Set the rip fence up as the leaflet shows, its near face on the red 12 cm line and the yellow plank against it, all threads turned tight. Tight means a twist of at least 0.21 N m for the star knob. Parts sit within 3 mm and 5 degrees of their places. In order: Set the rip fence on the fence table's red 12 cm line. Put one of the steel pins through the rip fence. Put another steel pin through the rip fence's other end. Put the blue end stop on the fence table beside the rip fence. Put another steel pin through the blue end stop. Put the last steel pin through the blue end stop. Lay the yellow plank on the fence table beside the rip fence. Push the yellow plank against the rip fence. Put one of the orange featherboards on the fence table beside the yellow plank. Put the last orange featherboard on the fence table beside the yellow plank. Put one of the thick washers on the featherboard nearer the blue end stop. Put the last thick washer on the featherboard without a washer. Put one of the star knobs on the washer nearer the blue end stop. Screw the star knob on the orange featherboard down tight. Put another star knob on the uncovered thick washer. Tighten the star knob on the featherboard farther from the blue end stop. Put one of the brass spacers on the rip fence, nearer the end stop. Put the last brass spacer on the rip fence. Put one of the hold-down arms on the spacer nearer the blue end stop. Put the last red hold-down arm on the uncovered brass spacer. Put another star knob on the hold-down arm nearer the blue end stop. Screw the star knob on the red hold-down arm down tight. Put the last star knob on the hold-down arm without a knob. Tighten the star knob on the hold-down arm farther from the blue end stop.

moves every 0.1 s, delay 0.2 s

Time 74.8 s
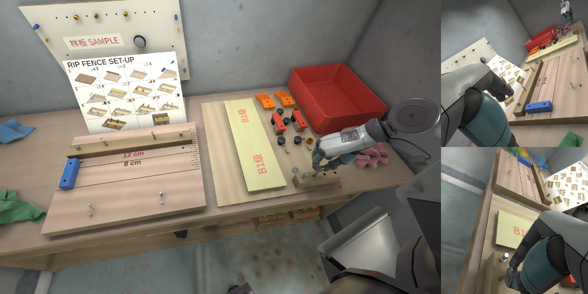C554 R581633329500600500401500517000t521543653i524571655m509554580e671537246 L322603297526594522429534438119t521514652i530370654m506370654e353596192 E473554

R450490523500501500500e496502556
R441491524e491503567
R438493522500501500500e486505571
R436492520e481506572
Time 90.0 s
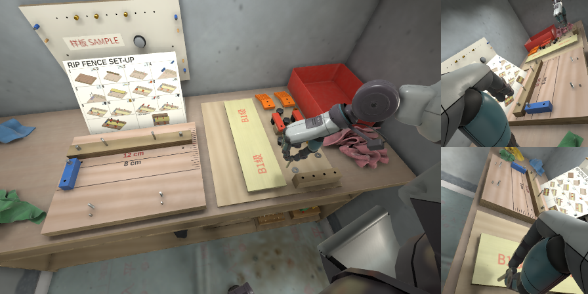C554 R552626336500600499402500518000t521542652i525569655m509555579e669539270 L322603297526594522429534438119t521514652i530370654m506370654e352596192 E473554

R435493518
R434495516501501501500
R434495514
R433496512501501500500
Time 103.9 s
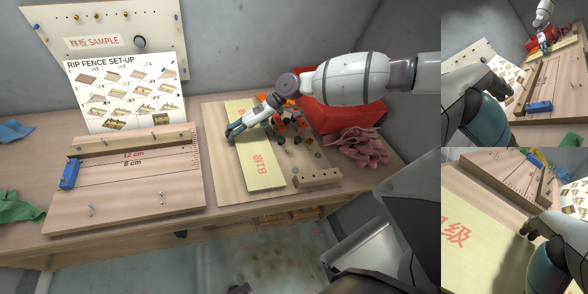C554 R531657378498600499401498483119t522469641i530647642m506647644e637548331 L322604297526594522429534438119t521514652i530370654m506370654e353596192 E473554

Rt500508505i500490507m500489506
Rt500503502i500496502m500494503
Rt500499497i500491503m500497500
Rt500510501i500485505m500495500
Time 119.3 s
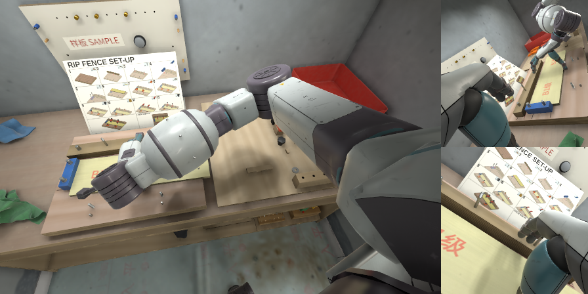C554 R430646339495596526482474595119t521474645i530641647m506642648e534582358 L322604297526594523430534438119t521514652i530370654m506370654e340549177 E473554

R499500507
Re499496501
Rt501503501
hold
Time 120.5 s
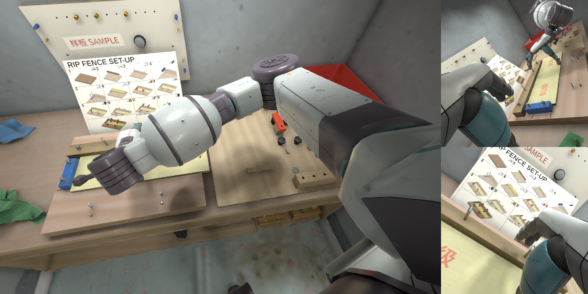C554 R431635343494596526480473594119t522475645i530634652m506635653e537576361 L322604297526594523430534438119t521514652i530370654m506370654e340549177 E473554

R550483535497483499500i500492501m500489501e590467501
R551488535497483499500i500492500m500489500e592470492
R550490535497483499500i500491500m500490500e590471483
R551492537497483499500i500490500m500490500e588472475
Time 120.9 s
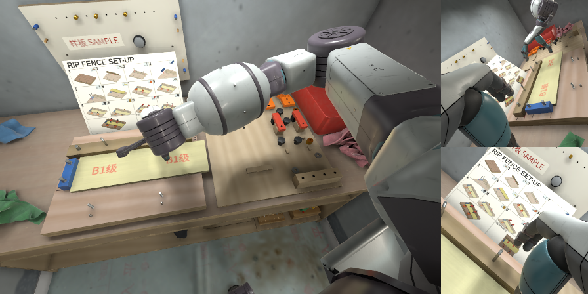C554 R450626357491597521459477588119t522475645i530620655m506621655e568562364 L322603297526594523430534438119t521514652i530370654m506370654e340549177 E473554

R554494539497482499500i500490500m500490500e584473468
R558496541496481499500i500490500m500489500e577474463
R559497542496480498500t500505502i500499500m499500500e567476462
R555499540497481498500t500514506i500495500m500499500e552479466
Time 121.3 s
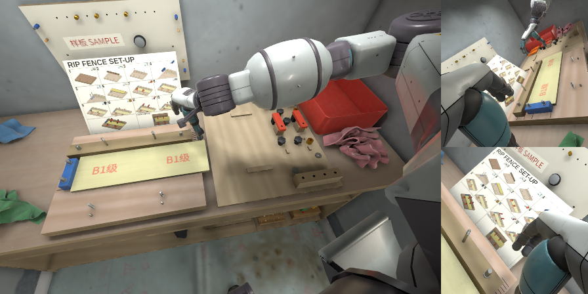C554 R473623372489598515436482575112t522475645i530608655m506607655e605550355 L322604297526594523430535438119t521514652i530370654m506370654e340549177 E473554

R548499535498484499500t500502502i500497500m500497500
R542500532498486499500t500501502
R539502529498486498500t500502502e518487485
R537502528498487498500t500508504e511488490
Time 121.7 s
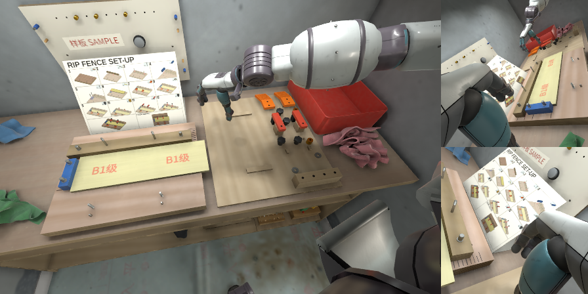C554 R494622388489599508419486556101t522481649i530602655m506603655e627541341 L322603297526594523430534438119t521514652i530370654m506370654e340549177 E473554

R536502527499488498500t500510504
R536503526499488498500t500511502
R537504527499487498500t500510501
R538504528499487498500t500510500
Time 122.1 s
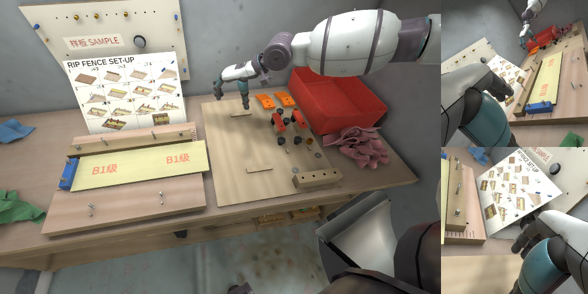C554 R511623400490599505409489540092t521489653i530602655m506602655e634537335 L322604297526594523430534438119t521514652i530370654m506370654e340549177 E473554

R542507530499485497500t500509500
R548509534499482497500t500510500
R552513538499481497500t500510500
R554517540499481496500t500503500i500499500e481508517
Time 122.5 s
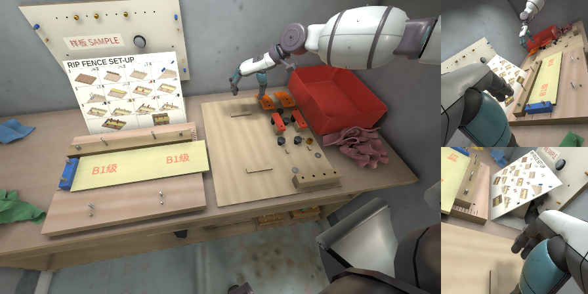C554 R529626413493600502402493520079t522503654i530602655m506602655e635540334 L322604297526594523429534438119t521514652i530370654m506370654e340549177 E473554

R551522537500482496500t500510500i500491499m500496499e476508521
R544525533500484496500t500500499i500499500m500500499e472511522
R533527524500488497500t500502500i500502500m500501500e474513519
R519527514500493497500t500501500
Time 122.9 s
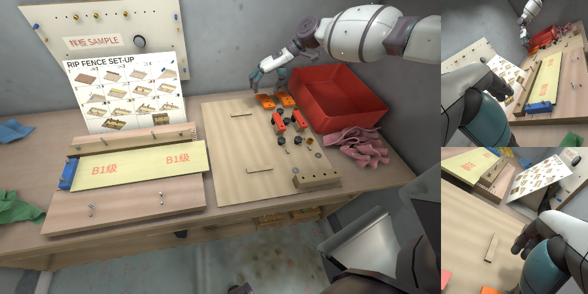C554 R551633428496600499400496493065t522513654i530597654m506600654e628544340 L322603297526594522429534438119t521514652i530370654m506370654e340549177 E473554

R509521505i500502500
R502509501501499498500
R500502500
hold
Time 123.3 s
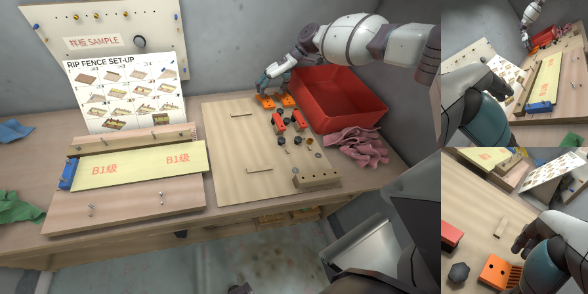C554 R559643434498600499401498484068t522513653i530601655m506602654e620549345 L322604297526594522429534438119t521514652i530370654m506370654e340549177 E473554

hold
hold
R498511495
R495521489499499500500
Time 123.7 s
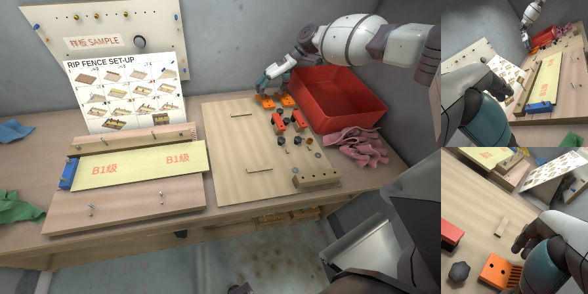C554 R559643434499600500401499483068t522514653i530601655m506602654e620549346 L322604297526594523430534438119t521514652i530370654m506370654e340549177 E473554

R496527490
R497523496
R499515499
Re499499500
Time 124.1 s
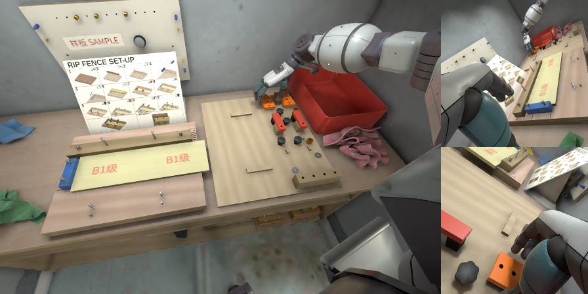C554 R557652431499600499402499483068t522514653i530601655m506602654e619552346 L322604297526594523429534438119t521514652i530370654m506370654e340549177 E473554

hold
Rt500502500i500498500m500498500
Rt500505500i500495500m500495500
Rt500508500i500492500m500492500
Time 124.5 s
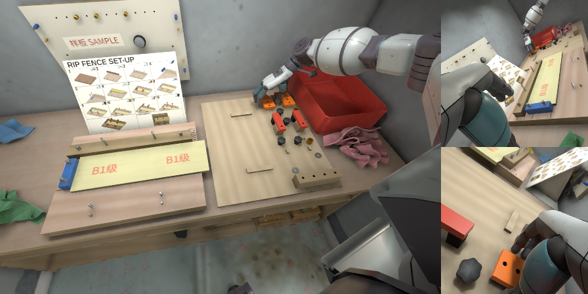C554 R557654430499600499402499483067t522514653i530601655m506601654e619553346 L322603297526594523429534438119t521514652i530370654m506370654e340549177 E473554

Rt500510500i500490500m500490500
Rt500504500i500495500m500495500
Rt500499500i499500500m500501500
Rt500510498i500495499m500498499
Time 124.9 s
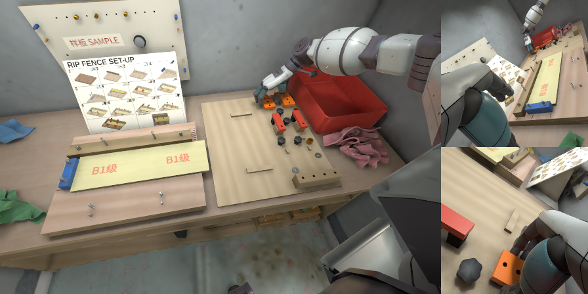C554 R557654430499600499402499483051t522521654i530593655m506593655e619553346 L322603297526594523429534438119t521514652i530370654m506370654e340549177 E473554

Rt501521496i500488498m500494498
Rt502528494i500482496m500491498
Rt502526494
R500500500t502527494i500480496m500488498
hold
Rm500489497
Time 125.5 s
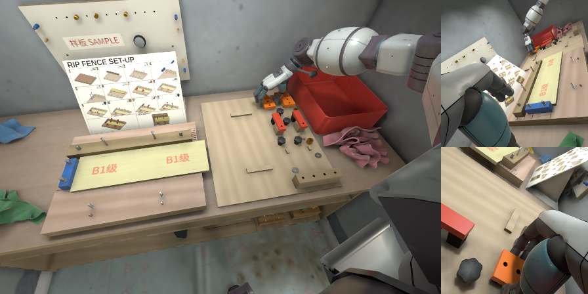C554 R557654430499600499402499483048t522523653i530591654m506592655e619553346 L322603297526594523429534438119t521514652i530370654m506370654e340549177 E473554

R500498500t502527494i499482496m500490497
R500489500t502526494i499483496m500491497
R499478499t502524495i499484497
R491472493
R481474484m501492498e513485492
R466477473t501523495i500484497e513485492
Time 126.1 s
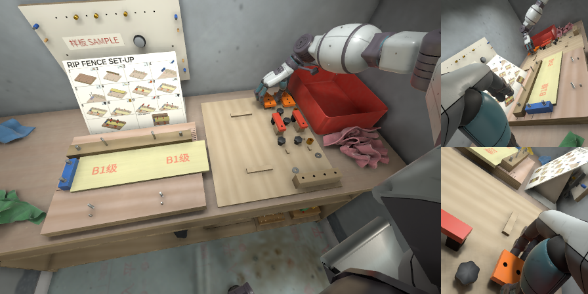C554 R557651430499600499402499483048t522523653i529591654m505592654e620551345 L322603297526594523429534438119t521514652i530370654m506370654e340549177 E473554

R456481464e513487491
R450485460e509490493
R450489459e505493496
R449490459e501494499
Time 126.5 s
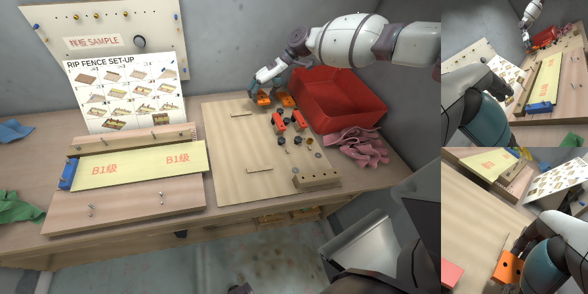C554 R544639420499600499401499483048t522523653i529591655m506592654e626545342 L322603297526594523429534438119t521514652i530370654m506370654e340549177 E473554

R449493458e498496502
R448494459500500501500e494496505
R448495459e490496508
R448494459e487495510
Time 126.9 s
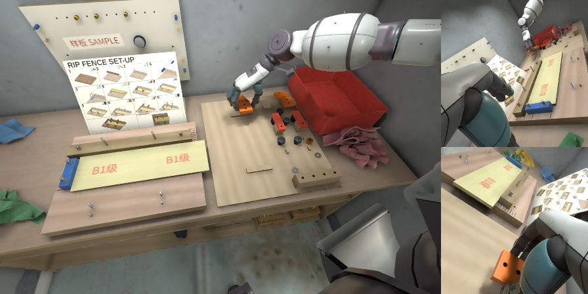C554 R525636404500600499401499483048t522523653i530591655m506592654e626543342 L322604297526594523430534438119t521514652i530370654m506370654e340549177 E473554

R449496458e484496512
R449496458e479495515
R449497458e474494517
R449498458e470494518
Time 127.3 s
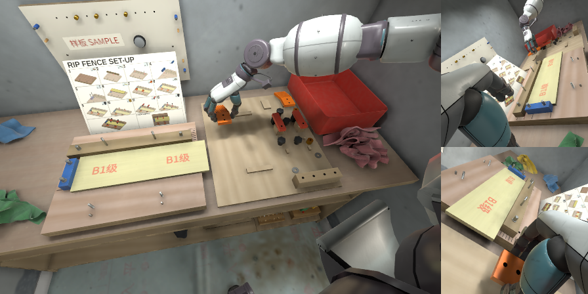C554 R500633384499600499401499483048t522523653i530591655m506592654e620541346 L322604297526594522429534438119t521514652i530370654m506370654e340549177 E473554

R449497459e465493519
R449499459e461492520
R449500458e456493520
R448499458e453493519
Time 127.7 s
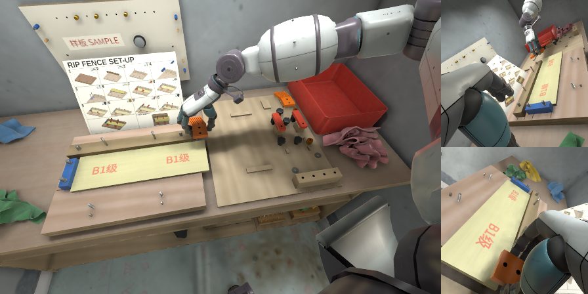C554 R480632368499600499401499483048t522523653i530591655m506592654e607538354 L322603297526594523429534438119t521514652i530370654m506370654e340549177 E473554

R448499458e450496518
R449500458e447500516
R449500459e446504513
R449500459e445508510
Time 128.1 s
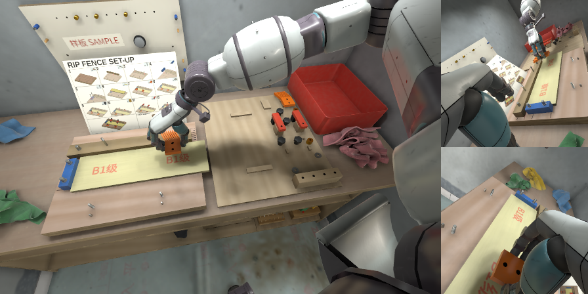C554 R455632348499600499402499483048t522523653i530591655m506592654e586535363 L322604297526594522429534438119t521514652i530370654m506370654e340549177 E473554

R449503458e444513507
R449504458e443517504
R448503459e442518501
R449505459e441519498
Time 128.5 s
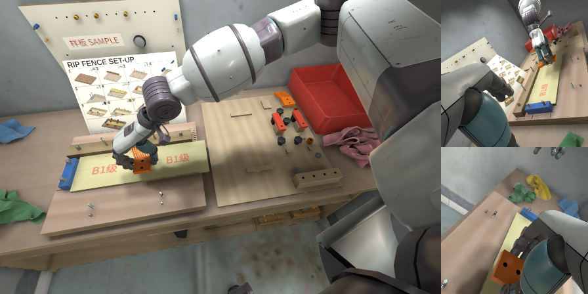C554 R433633330499600499402499483048t522523653i530591655m506592654e561537367 L322604297526594522429534438119t521514652i530370654m506370654e340549177 E473554

R450506460e442520494
R454507463e447519491
R460509468e454519490
R472512477e467517492
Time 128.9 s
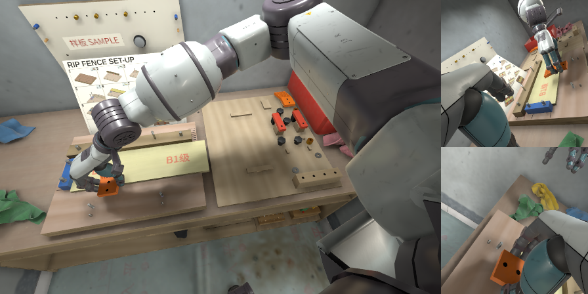C554 R411635312499600499402499483048t522523653i530591655m506592654e536545366 L322604297526594522429534438119t521514652i530370654m506370654e340549177 E473554

R482511487e480514494
R492508495e492510497
R498506499e499506499
hold
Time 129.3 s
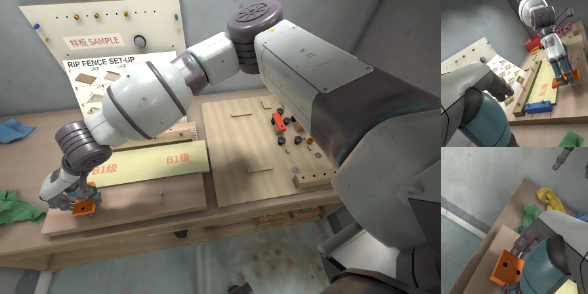C554 R398639301499600499402499483048t522523653i530591655m506592654e520551363 L322604297526594523430534438119t521514652i530370654m506370654e340549177 E473554

hold
hold
hold
hold
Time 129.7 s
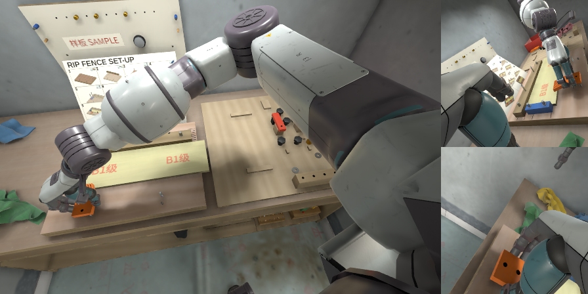C554 R397640301499600499402498483048t522523653i530591655m506592654e519552362 L322603297526594523429534438119t521514652i530370654m506370654e340549177 E473554

hold
R500501500501500501500
R500503500
R500505500501500501500
R500506500
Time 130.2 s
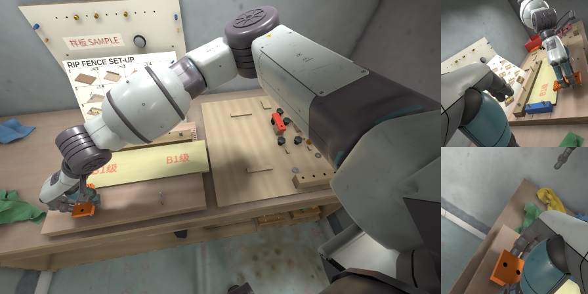C554 R397640301498600500402498483048t522523653i530591655m506592654e519553362 L322603297526594523429534438119t521514652i530370654m506370654e340549177 E473554

R500506500
R500506500
R500506500
R500506500
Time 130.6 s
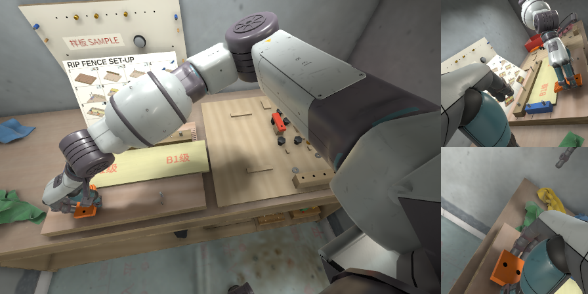C554 R398643301497600500402497483048t522523653i530591655m506592654e520555362 L322604297526594523429534438119t521514652i530370654m506370654e340549177 E473554

R500505500
R501505500
R501506500
R500506500
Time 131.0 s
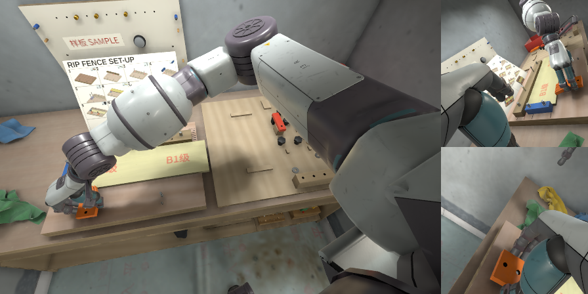C554 R397645301497600500402497483048t522523653i530591655m506592654e519557362 L322603297526594523429534438119t521514652i530370654m506370654e340549177 E473554

R500506500
R500506500
R500504500
hold
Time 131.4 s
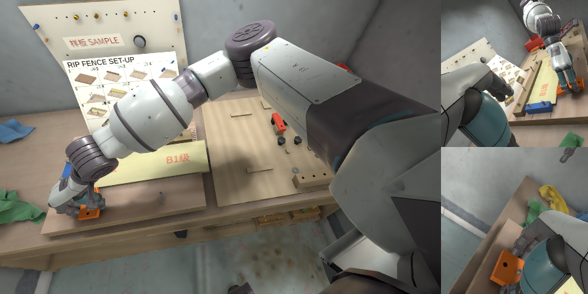C554 R398648301497600500402497483048t522523653i530591655m506592654e520559361 L322603297526594523429534438119t521514652i530370654m506370654e340549177 E473554

R500500500
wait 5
Rt501514498i500491498m500495499
Rt500502500i500498500m500499500
Rt500499500i500501500m500501500
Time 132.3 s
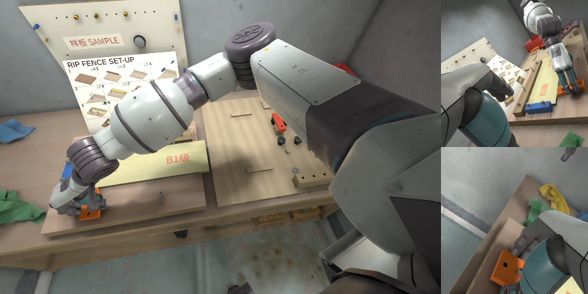C554 R398649301497600500402497483048t521523653i530591655m506592654e519560361 L322603297526594523429534438119t521514652i530370654m506370654e340549177 E473554

hold
Rt500499500i500501500m500501500
Ri500501500m500501500
Rt500496500i500504500m500504500
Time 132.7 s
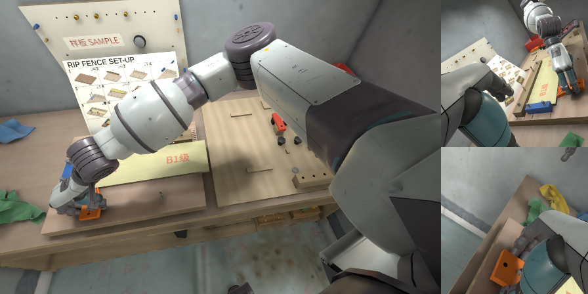C554 R398649301497600500402497483052t521521653i530593655m506593655e519560361 L322603297526594523429534438119t521514652i530370654m506370654e340549177 E473554

Rt500492500i500509500m500507500
Rt500490500m500507500
Rt500492500
hold
